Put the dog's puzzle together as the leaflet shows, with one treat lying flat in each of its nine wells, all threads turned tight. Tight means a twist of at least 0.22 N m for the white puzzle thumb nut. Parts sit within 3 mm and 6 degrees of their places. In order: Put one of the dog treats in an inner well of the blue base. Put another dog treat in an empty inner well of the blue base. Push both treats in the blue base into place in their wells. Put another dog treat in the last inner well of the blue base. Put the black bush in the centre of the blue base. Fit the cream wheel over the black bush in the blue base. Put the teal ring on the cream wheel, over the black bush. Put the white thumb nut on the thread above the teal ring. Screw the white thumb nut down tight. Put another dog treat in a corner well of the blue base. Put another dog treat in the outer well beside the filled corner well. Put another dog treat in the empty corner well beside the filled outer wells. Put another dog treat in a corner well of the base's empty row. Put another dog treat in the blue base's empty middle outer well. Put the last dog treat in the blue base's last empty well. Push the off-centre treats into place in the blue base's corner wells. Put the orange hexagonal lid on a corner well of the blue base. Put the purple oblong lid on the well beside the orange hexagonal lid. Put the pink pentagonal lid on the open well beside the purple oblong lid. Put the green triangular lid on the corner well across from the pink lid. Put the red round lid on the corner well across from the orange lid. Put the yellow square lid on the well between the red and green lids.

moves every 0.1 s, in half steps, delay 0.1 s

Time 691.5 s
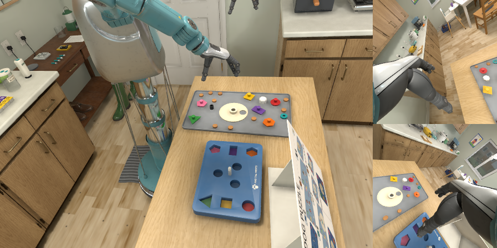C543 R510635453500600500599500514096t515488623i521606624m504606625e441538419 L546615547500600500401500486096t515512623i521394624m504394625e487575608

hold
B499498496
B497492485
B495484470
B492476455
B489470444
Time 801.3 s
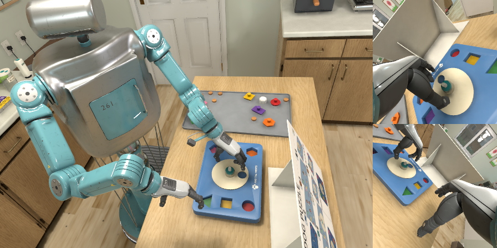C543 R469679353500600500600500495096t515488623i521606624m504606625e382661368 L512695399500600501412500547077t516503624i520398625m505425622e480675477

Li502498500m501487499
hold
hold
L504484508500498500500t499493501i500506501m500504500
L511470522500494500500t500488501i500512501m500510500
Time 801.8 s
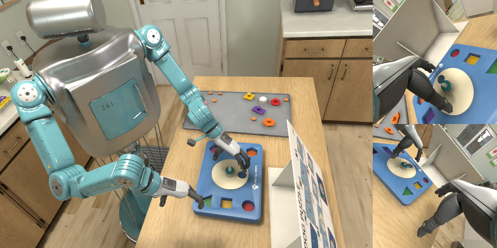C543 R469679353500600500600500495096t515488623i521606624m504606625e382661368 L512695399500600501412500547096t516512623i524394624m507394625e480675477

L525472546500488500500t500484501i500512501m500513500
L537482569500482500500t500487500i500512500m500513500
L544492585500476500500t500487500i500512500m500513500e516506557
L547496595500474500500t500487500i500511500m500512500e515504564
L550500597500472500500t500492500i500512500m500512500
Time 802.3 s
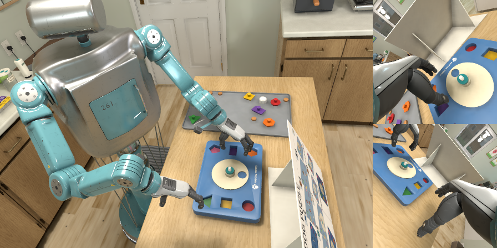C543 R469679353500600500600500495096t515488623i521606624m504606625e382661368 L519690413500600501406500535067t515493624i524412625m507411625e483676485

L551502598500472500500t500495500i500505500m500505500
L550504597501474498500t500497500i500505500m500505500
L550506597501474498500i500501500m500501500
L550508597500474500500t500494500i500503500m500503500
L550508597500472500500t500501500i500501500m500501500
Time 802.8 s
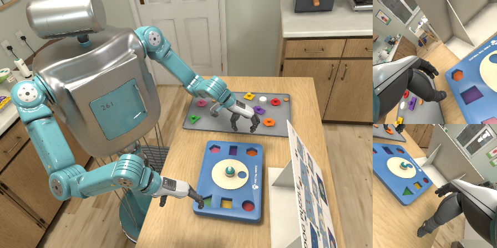C543 R469679353500600500600500495096t515488623i521606624m504606625e382661368 L532690439500600500401500511047t515484624i524422626m507422625e484676503

L550510597500472500500t500497500i500503500m500503500e497492557
L550512597503474500500t500502500i500499500m500501500
L550512597503474500500i500499500
L548512596500474500500i500499500m500499500
L548514596500474500500
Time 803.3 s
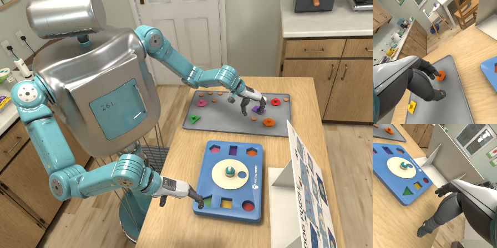C543 R469679353500600500600500495096t515488623i521606624m504606625e382661368 L545693465500600500401500487044t515483624i524423626m507424625e483675517

L548516596501474498500
L550518597501472498500
L548518596501472498500e499488530
L548522593500474500500
L545526588500476500500
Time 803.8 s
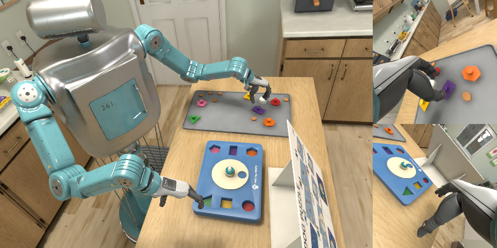C543 R469679353500600500600500495096t515488623i521606624m504606625e382661368 L558697491500600500407500463045t515483624i524423626m507423625e481672526

L536532570501482498500
L525534551501486498500
L514522527
L505508509
hold
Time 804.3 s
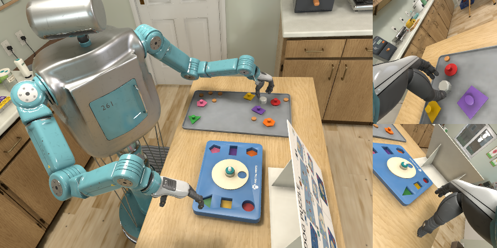C543 R469679353500600500600500495096t515488623i521606624m504606625e382661368 L566705508499600500414499449045t515483624i524423626m507423625e481671529

hold
L498500499
Le504490514
Le514470537
Le522454549
Le525448549
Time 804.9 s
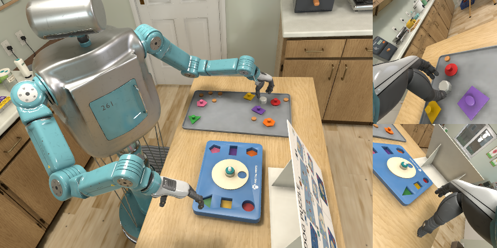C543 R469679353500600500600500495096t515488623i521606624m504606625e382661368 L566705508500600500414500449045t515483624i524423626m507423625e482668532

Le527444546
Le528440541
L500502500t500498500i500502500m500501500e528440533
L500522500t500495500i500505500m500505500e516466515
L497546500500498500500i500506500e501500498
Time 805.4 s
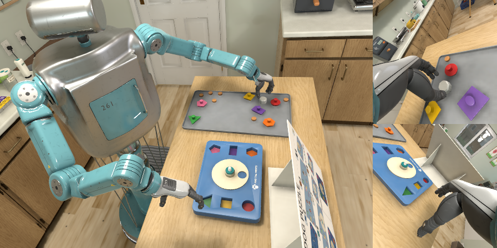C543 R469679353500600500600500495096t515488623i521606624m504606625e382661368 L566705508500600500414500449045t515483624i524424626m507423625e489654544

L497546500t500495500i500505500m500505500
L499530502t500496500i500506500m500505500
L500514500t500496500i500501500m500505500
Lt500501500m500505500
Lt500491498i499505499m500503499
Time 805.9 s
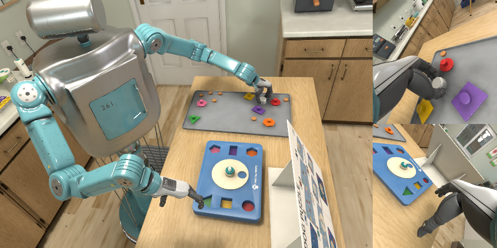C543 R469679353500600500600500495096t515488623i521606624m504606625e382661368 L566713508500600500414500448033t515478625i524430626m507430625e489655543

Lt502478494i498512497m499508497
Lt502472492i498514497m499510496
Lt502477494i499511497m500509497
L500490500t502477493i499513496m500510496
L500476500t502476493m500511496
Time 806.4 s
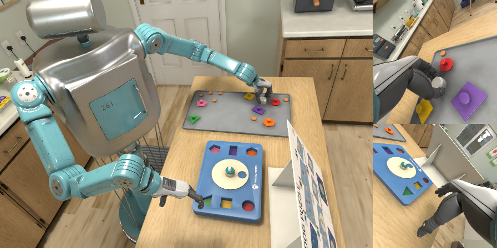C543 R469679353500600500600500495096t515488623i521606624m504606625e382661368 L566714508500600500414500448030t516476624i524431626m506431625e489655543

L494460488
L484454469500498500500t502475492
L471460443500494500500t502474492i498513497m500511496
L462466423499494502500t502472491i497514496m500512495e526502472
L457472411499494502500t502470490i497516496m500514495e528508459
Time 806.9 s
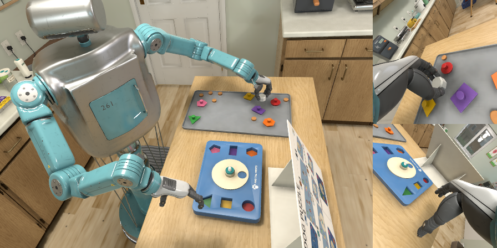C543 R469679353500600500600500495096t515488623i521606624m504606625e382661368 L562704502500600500415501447029t516476624i525432625m506431625e490654542

L454476408500492500500t503469489i497517495e523522444
L452480404500492500500e518534430
L452480404500492500500e516534423
L457484413499494502500
L464486424499496502500e521506440
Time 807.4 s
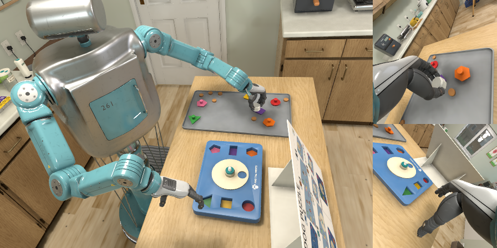C543 R469679353500600500600500495096t515488623i521606624m504606625e382661368 L550698477501600500419501441029t515476624i524432625m506431625e496660527

L466490428499496502500e553458458
L466490431500494500500e572422463
L466492434502492501500e568416455
L463490431500492503500e555426439
L459490420497492503500e544434420
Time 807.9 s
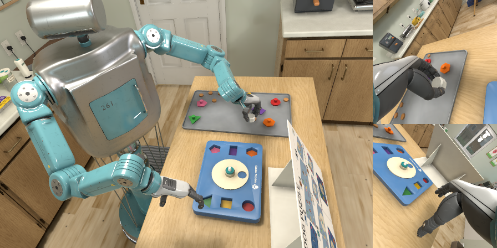C543 R469679353500600500600500495096t515488623i521606624m504606625e382661368 L541695457501600500422501437029t515476624i524432625m506431625e509649513

L454490411499492502500e531442404
L453488405500492500500e516452395
L452488404500494500500e503464392
L452492404499494502500e492472393
L452494404500492503500e480472391
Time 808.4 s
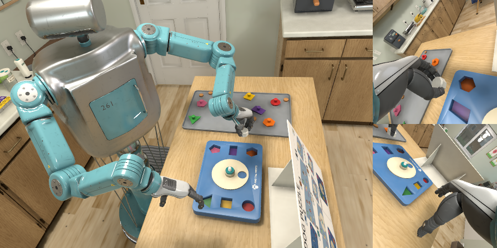C543 R469679353500600500600500495096t515488623i521606624m504606625e382661368 L529692434501600500427501432029t515476624i524432625m506431625e516635487

L450494403499492502500e470468391
L452498404500492500500e461464393
L454502408500494500500e452464397
L459506418500494500500e448472411
L468514438e452492432
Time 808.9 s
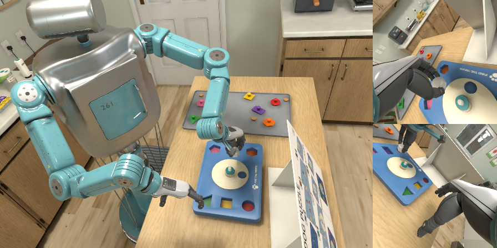C543 R469679353500600500600500495096t515488623i521606624m504606625e382661368 L516692408500600501432501427029t515476624i524432625m506431625e507627458

L479520460497496500500
L488514480497498500500
hold
L500500500
hold
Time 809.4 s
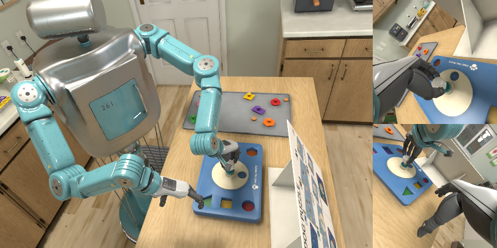C543 R469679353500600500600500495096t515488623i521606624m504606625e382661368 L511695398500600500434500425029t515476624i524432625m506431625e499627448

hold
L500502500
L501506498
L501510498
L498512499
L500512500
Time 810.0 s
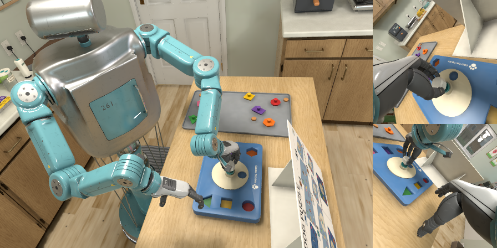C543 R469679353500600500600500495096t515488623i521606624m504606625e382661368 L511696398500600500434500425029t515476624i524432625m506431625e499628448

L500512500
L500508500
hold
hold
hold
L503502500500546500500
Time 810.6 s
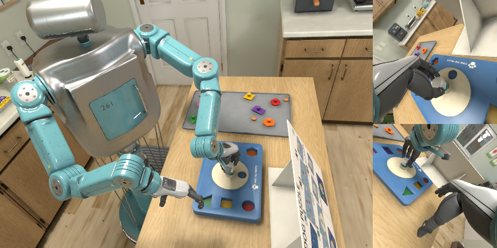C543 R469679353500600500600500495096t515488623i521606624m504606625e382661368 L511698398500600500434500425029t515476624i524432625m506431625e498629447

L503502500500592500500e547474546
L503502500500612500500
L503502500500614500500
L502502501500614500500e550466572
L502502501499614502500
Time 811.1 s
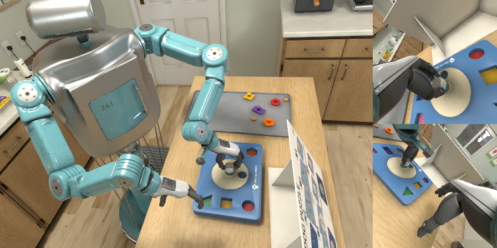C543 R469679353500600500600500495096t515488623i521606624m504606625e382661368 L511698398501600500400501499029t515476624i524432625m506432625e508623459

L501502498500614503500e540468581
L500502500502614501500
L500502500500614500500e524470569
L502502501500608500500
L502502501499578502500
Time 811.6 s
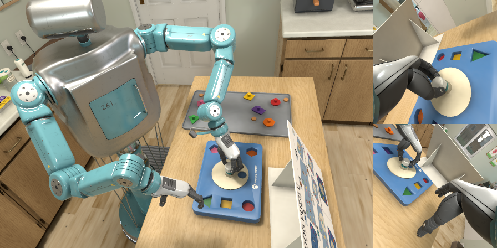C543 R469679353500600500600500495096t515488623i521606624m504606625e382661368 L511698398500600500447500585029t516476624i524432625m506432625e518615478

L502502501499544502500
L500502500500528500500
L500502500500524500500
L500502500500524500500e496474486
L500502500502524501500
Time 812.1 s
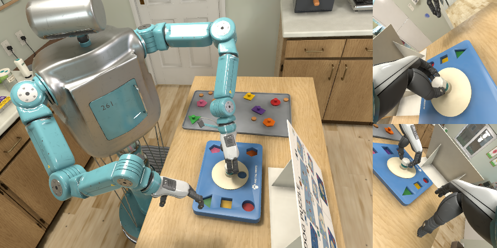C543 R469679353500600500600500495096t515488623i521606624m504606625e382661368 L511698398500600500483500598029t516476624i524432625m506432625e518610481

L499502502502522501500t501469489
L499502502500522500500
L497502503502524501500e487468469
L500502500501524498500e492486481
L501502498500524497500
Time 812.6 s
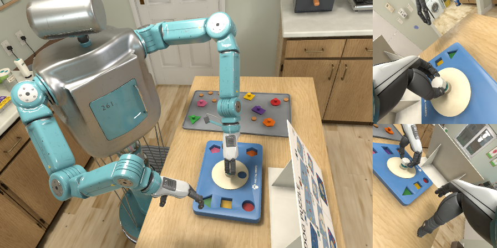C543 R469679353500600500600500495096t515488623i521606624m504606625e382661368 L511698398500600500504500600029t515476624i524432625m506432625e516601475

L500502500500526500500
L502502501502528501500
L502500501502528501500
L502500501500526500500
L502502501500526500500
